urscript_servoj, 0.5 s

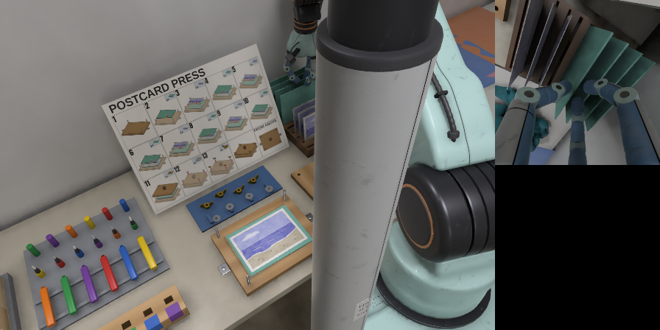R joints 14 51 72 1 54 -21, 602 -149 928, -1 0 -100, 99 11 -1, 18, tips 0 -17 147, 15 9 147, -14 9 147. Torso joints 319. Base. Camera -150 318 1559, 63 -22 -75, -42 -90 -8
servoj([0.2415, 0.8820, 1.2484, 0.0213, 0.9473, -0.3596])
rq_move(223)
set_thumb([0.000, -0.017, 0.147])
set_index([0.015, 0.009, 0.147])
set_middle([-0.014, 0.009, 0.147])
set_torso([0.319])
set_base([0.000, 0.000, 0.0000])

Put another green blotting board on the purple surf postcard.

servoj([0.2413, 0.8951, 1.2395, 0.0226, 0.9365, -0.3599])
rq_move(222)
set_thumb([0.000, -0.017, 0.146])
set_index([0.016, 0.008, 0.147])
set_middle([-0.014, 0.009, 0.146])
